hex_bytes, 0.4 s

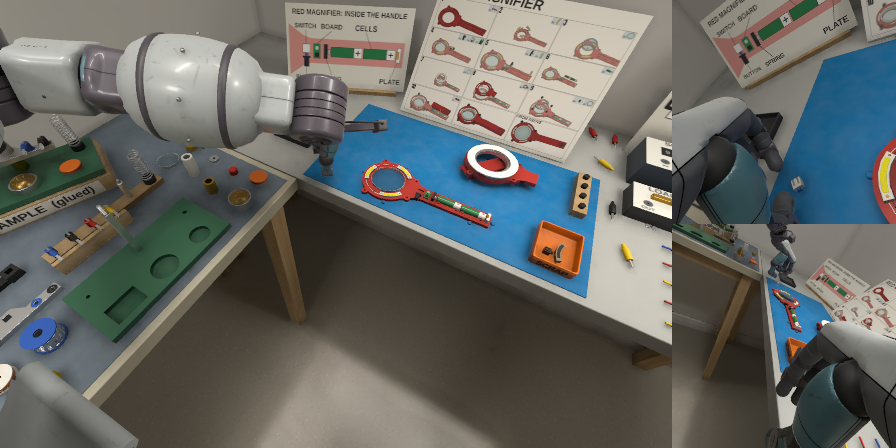R 520 432 106, -17 98 10, -62 -18 76, 38, tips 21 29 153, 30 87 155, 6 87 154. L -26 476 534, -2 100 7, 16 8 -98, 14, tips 24 -34 133, 26 -82 135, 9 -54 92. Base. Camera 501, 0 80 60, 100 0 0

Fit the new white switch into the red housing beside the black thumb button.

800800800800800800AE88008008008008008008008008008367D589880180180DE16800800800800800800800800800800800800
